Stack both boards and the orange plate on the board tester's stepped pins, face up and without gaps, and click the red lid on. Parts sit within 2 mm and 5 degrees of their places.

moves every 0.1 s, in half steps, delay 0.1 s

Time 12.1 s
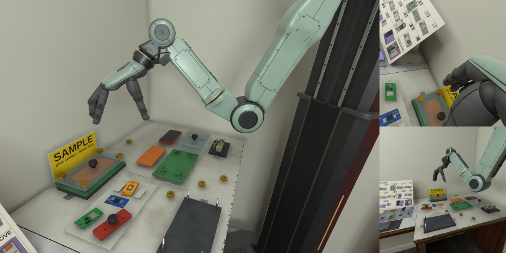C523 R452554390500600500405500468115t519487648i527625649m505626650r484626645e546551402

hold
Rm500498500
Ri497500500m500477498r500488501
Ri495500500m501448482r500451492
Ri493500499m502437455r502431465
Rm502456451r503443438
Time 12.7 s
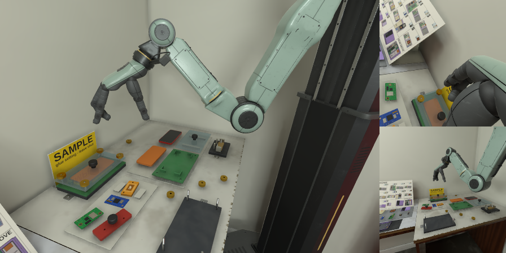C523 R452554390500600500405500468097t519487648i523624649m506583638r483589642e546551402

Rm502482467r504475447
Rm501496487
Rm500498492r500500492
Rm500500494
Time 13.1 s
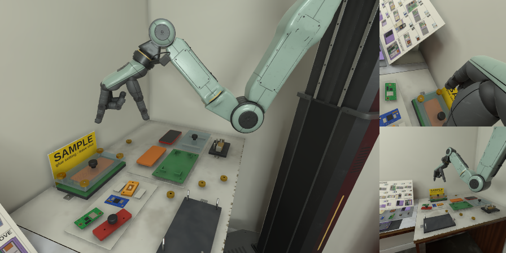C523 R452554390500600500405500468080t520487647i520621650m508553595r487548581e546551402

R500494500
R500482500e500482500
R500466500e502464500
R500454500e498456500
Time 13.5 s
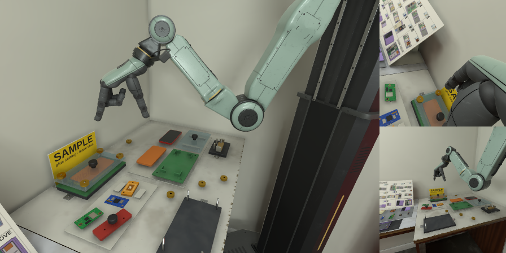C523 R452550390500600500405500468080t520487647i520621650m508553590r487548580e546547402

R502450500e494456500
R500452500e496458501
R498456500e498458500
R500462500e500460500
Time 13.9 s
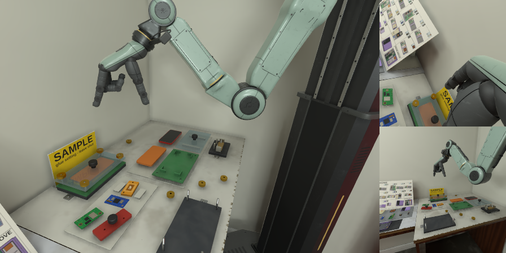C523 R452541390500600500405500468080t520487647i520621650m508553590r487548580e545540402

R500464500e502462500
R500474500e508464500
Re508480500
hold
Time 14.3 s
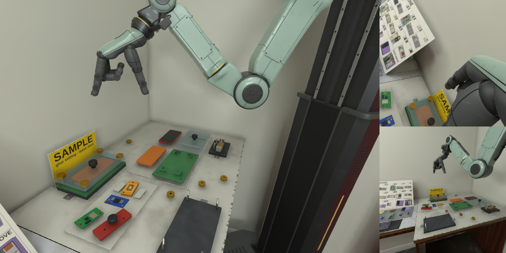C523 R452534390500600500405500468080t520487647i520621650m508553590r487548580e546531402

hold
hold
hold
B501500499
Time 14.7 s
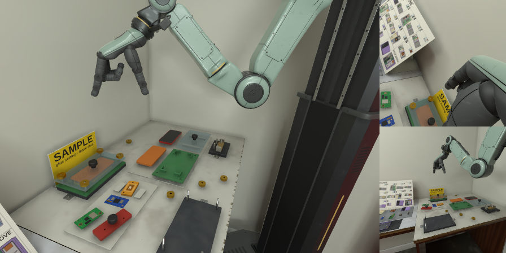C523 R452534390500600500405500468080t520487647i520621650m508553590r487548580e546531402

B510500494
B524500485
R493502498 B536499477
R487506497 B541499474
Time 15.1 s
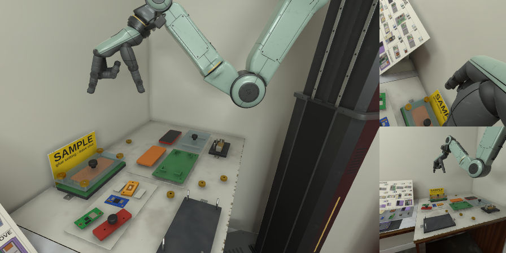C523 R444534393499600500404499472080t520487647i520621650m508553590r487548580e538531401

B537499478
B525500485
B510500493
hold
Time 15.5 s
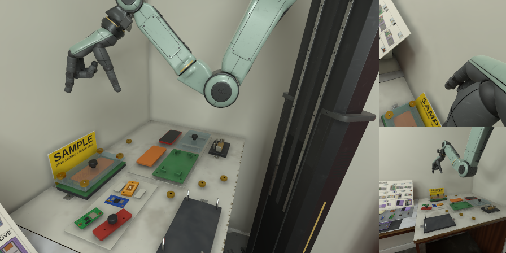C523 R430535397501600500403501477080t520487647i520621650m508553590r487548580e526530401

hold
hold
hold
hold
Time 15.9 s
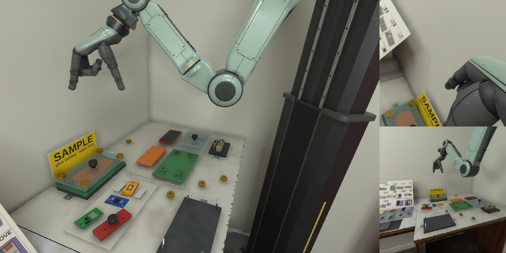C523 R432534397500600500403500477080t520487647i520621650m508553590r487548580e527531401

hold
hold
R507518489500504500500t500502500i500499500
R504544475500510500500t500505501i500495500
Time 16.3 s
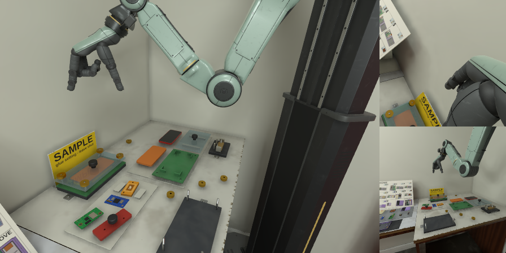C523 R432534397500600500403500477080t520487648i520621650m508553590r487548580e526531401

R502568459501518502500t500508501i500493500
R507582449501524502500t500510501i500495499
R512590445499528503500t500510500i500496498
R512592445499530504500t500510500i500495499
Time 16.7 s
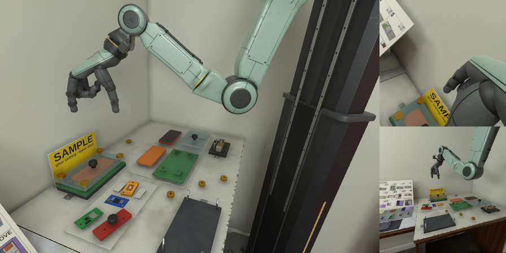C523 R433550388500600500400500492064t520498649i520610651m508553590r487548580e537534397

R510594445501530504500t500510500i500493500
R508594446501532502500t500509498i500491495
R510594445499534503500t500510492i500490489
R510592444499532504500t501511485i501490485
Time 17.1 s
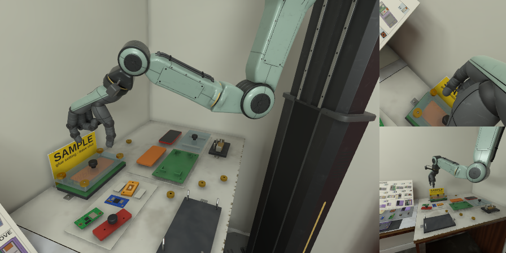C523 R435571376499600501401499516046t520511648i520599647m508553590r487548580e547536394

R510590444501530504500t502510483
R510590445501530502500t501504490i501496492
R508590446499530503500t501504494i500501501
R508590446499528503500t500502498i500498497
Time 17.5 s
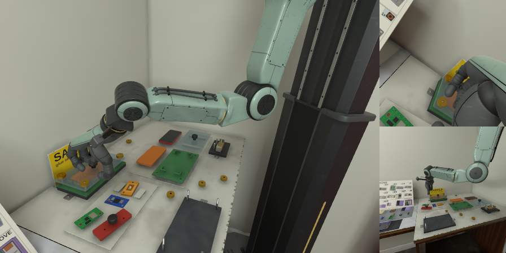C523 R438591364497600502408497539030t522522630i521590632m508553590r487548580e548536391

R508578457499522503500t501501498i501498497
R506560468500516500500t501500500
R504544482500510500500t500499500
R502530493t499500500
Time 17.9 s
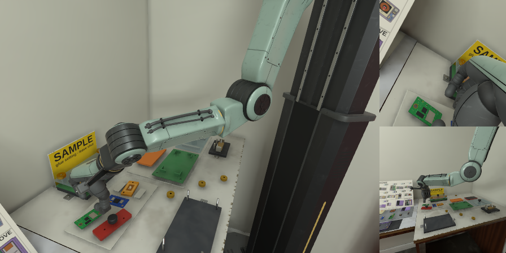C523 R439608355496600503415495553028t523524629i522589630m508553590r487548580e541534385

R502516499
R498504501
hold
hold
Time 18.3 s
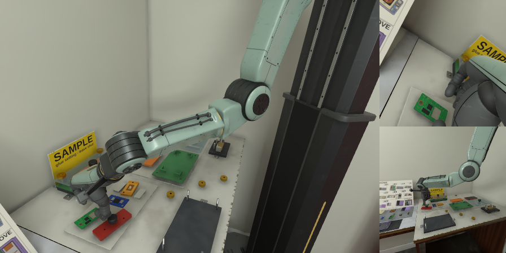C523 R439610355496600503415495553028t522524628i522589630m508553590r487548580e541534384

R494508500498500494500
R485518501495502487500
R475526502493502481500
R472534504492500477500
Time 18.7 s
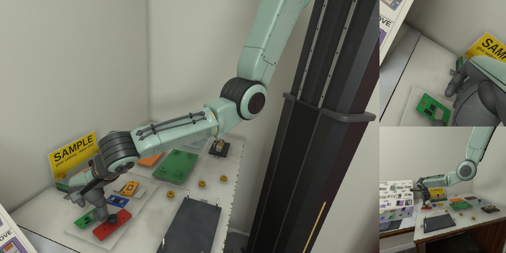C523 R437613355503600500416502554028t522524628i522589630m508553590r487548580e537533383

R482534502494500483500
R494526500
R501518502
R501510502
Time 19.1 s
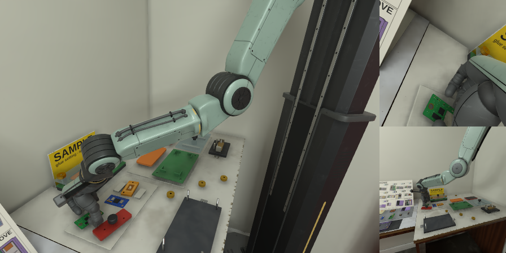C523 R434620355513599497417512554028t522524628i522589630m508553590r487548580e527529380

R500506500
hold
hold
Rt501502500i500499501
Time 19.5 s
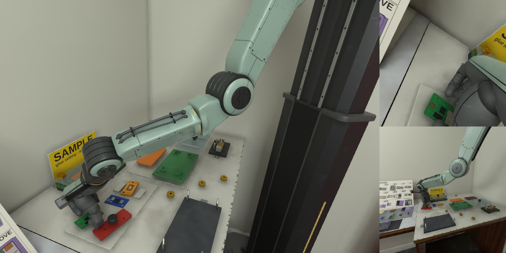C523 R434621355512599497417512554027t522524628i522588629m508553590r487548580e527529380

Rt500505500i500496501
Rt500508500i500492501
Rt500510500i501490500
Rt500499500i500499500
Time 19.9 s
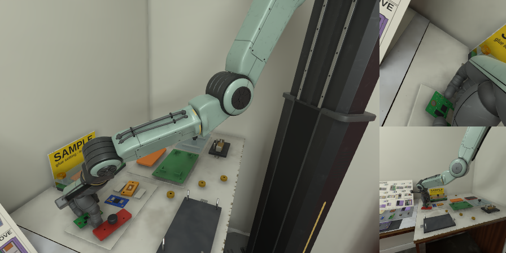C523 R434621355512599497416512554019t522530629i523583630m508553590r487548580e527529380

Rt501501499i501498499m500500498r500500498
Rm500499496r500500496
Rt500503499i500497499
Rt500504499i500496499m500500496r500500497
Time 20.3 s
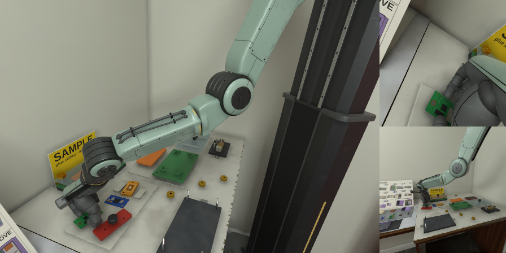C523 R434621355512599497416512554018t522530628i523582630m508552587r487548577e527529380

Rr500501497
Rm500501497
R500496500
R500478500
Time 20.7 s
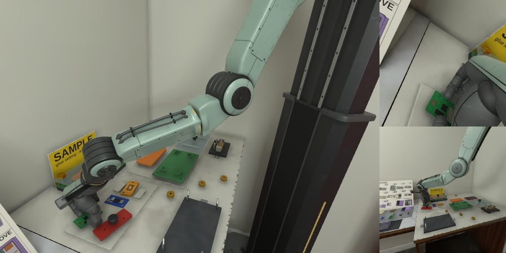C523 R434621355512599497416512554018t522530628i523582630m508553583r487549574e527529380

R503458503500502500500
R514438516500512500500
R528432530500526500500
R548454551497536499500
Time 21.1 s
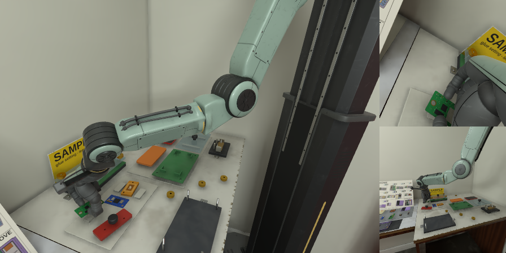C523 R436610357511599496420512559018t522530629i523582630m508553582r487549574e531531382

R563482569499542498500
R569496575500546500500
R572500576500548500500
R572502576501550497500
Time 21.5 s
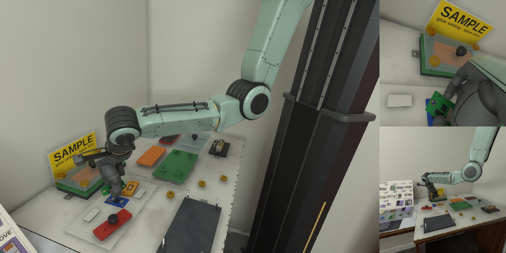C523 R450606372509599491443512581018t522530629i523582630m508553582r487549574e542535388

R572502576501554497500
R572502576500556500500
R572502576502556499500
R572502576502556499500
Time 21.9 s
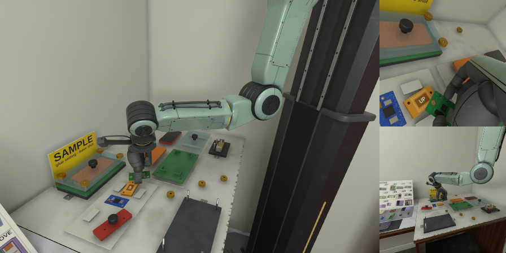C523 R465606388504599487480513597018t522530629i523582630m508553582r487549574e553536394

R572502576502558499500
R571502575500558500500
R571500575502560499500
R572500576501560497500
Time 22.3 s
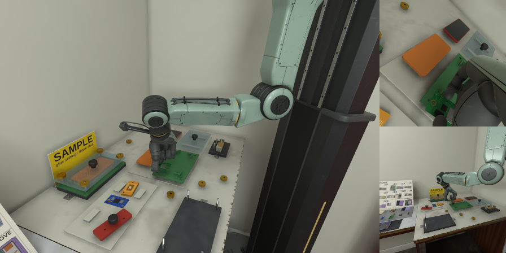C523 R481606405498599486522514596018t522530629i523582630m508553582r487549574e562537397

R571502575502560499500
R571502575502560499500
R571500575502558499500
R570500573502558499500
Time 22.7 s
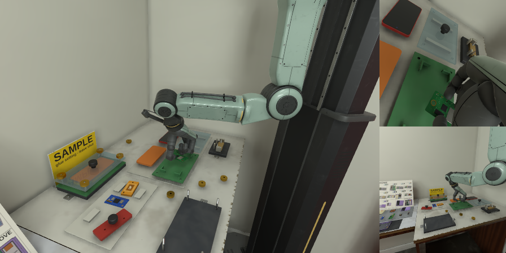C523 R496606421493599488562514577018t522530629i523582630m508553582r487549574e569536397

R570502571502556499500
R567502570504554499500
R565500568504552499500t500504498m500500499r500500499
R562500567504550499500t500505498i500495499m500500498r500501498
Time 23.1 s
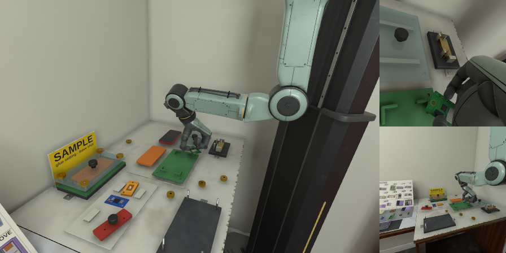C523 R511606436488599492588514545018t522530629i523582630m508553582r487549574e572536393

R561502565501546497500
R561502565501546497500t501506498i501494498m500500497r500501497
R562500567504546499500
R565500568504544499500t501507498i501493498m500501497r500501497
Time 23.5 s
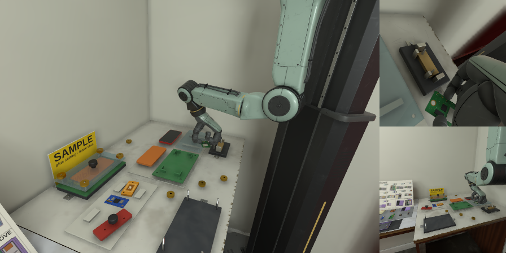C523 R524606451486599497598514511018t522530629i523582630m508553579r487551570e569536391

R567500570503542497500
R565500570503540497500
R556504561501534497500
R543506549501526497500
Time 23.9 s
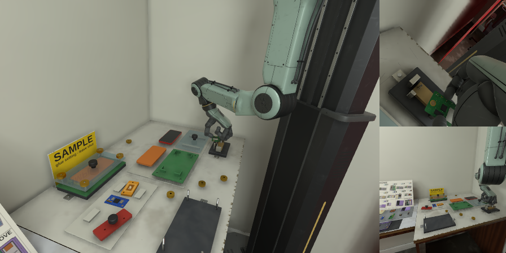C523 R538606466486599502597514481018t522530629i523581630m508554577r487551568e563537394

R528512530503516497500
R514516514504508499500
R504512505
hold
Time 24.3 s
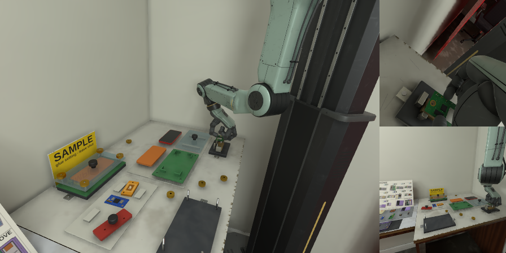C523 R544609471487599504595514471018t522530629i523581630m508554577r487551568e560537398

R500500500499500498500
hold
hold
R500500500503500501500
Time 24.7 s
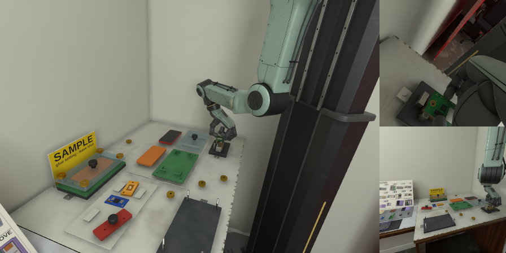C523 R544609471488599504595513471018t522530629i523581630m508554577r487551568e560537399

R501504496508500504500
R503508490510500505500
R506508492513500506500
R502508495
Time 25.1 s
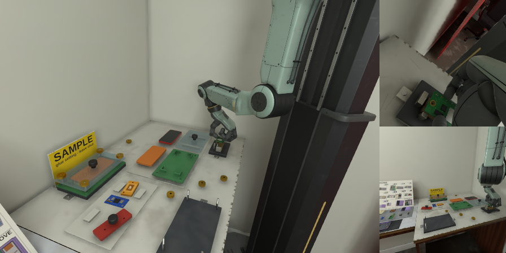C523 R544610470485598510594517472018t522530629i523581630m508554577r487551568e562537396

R501508497
R500508500
R501508502
R500510500
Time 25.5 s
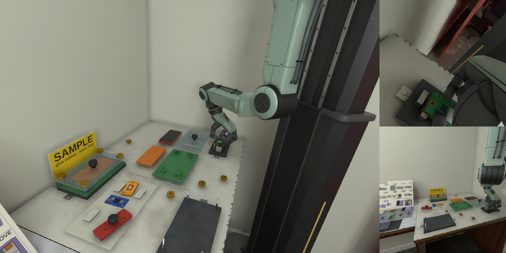C523 R544612470484598512594519472018t522530629i523581630m508554577r487551568e563537393

R500510500
R500510500
R500510500
R500510500
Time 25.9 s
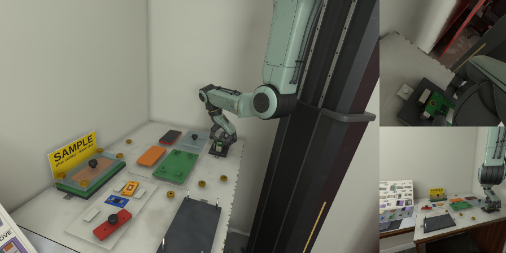C523 R544614470484598512594519472018t522530629i523581630m508554577r487551568e563537394

R500510500
R500510500t500508497i501494499m500500499r499500499
R500510500
hold
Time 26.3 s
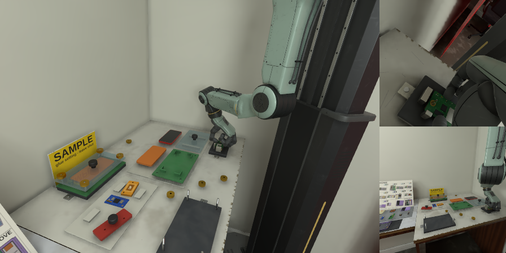C523 R544617470484598512594519472018t522530629i523581630m508554576r486551568e563537394

hold
Rt501506498i501495499
Rt500502499i500498499
Rt500499500i499500500
Ri500501500
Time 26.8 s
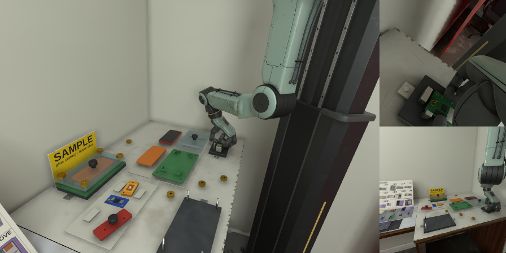C523 R544617470484598512594519472018t522531629i523582630m508554576r486551567e563537394

Rt500498500
Ri500501500
Rt500497500i500503500
Rt500496500i499505500m500499504r500499504
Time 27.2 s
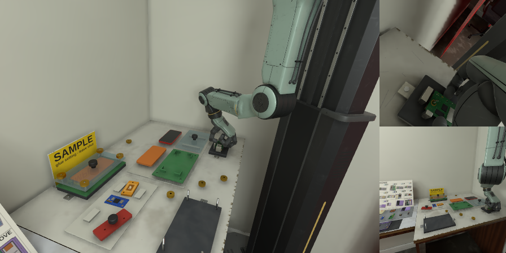C523 R544617470484598512594519472021t522529629i523584631m508554576r486551567e563537394

Rm500500507r500499506
Rm500500507r501499506
R500496500t500499500m500500507r501499506
R499478498t500499500m500499506r500499506
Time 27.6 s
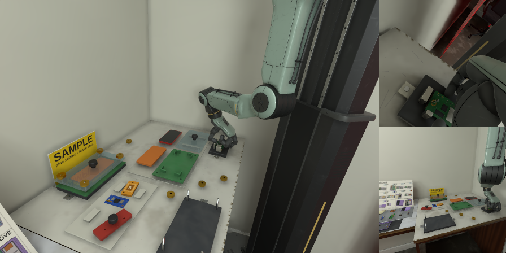C523 R544617470484598512594519472027t522525629i522588631m508553583r486550574e562537394

R496458495t500499500m500499505r500499505
R474450475500492500500
R451456452499482498500
R441474440499470496500
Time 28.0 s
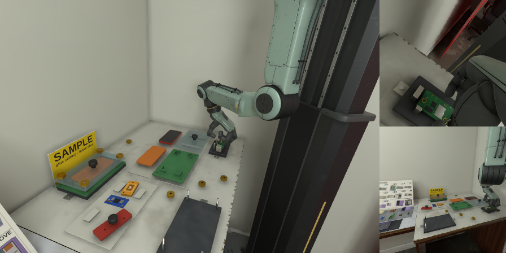C523 R540608467484598511595518476027t522524629i522588631m508552589r487549579e564537392

R438492439496460495500
R439498441496452495500
R441500442498448494500
R442502444498448494500
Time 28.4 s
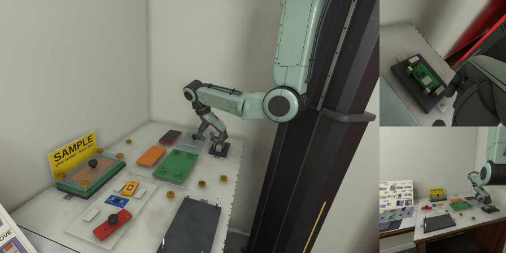C523 R527606453486599505599513506027t522524629i522588631m508552589r487549580e570536389

R445502445498448494500
R445500445498446494500
R445500445498446494500
R443500446500446494500
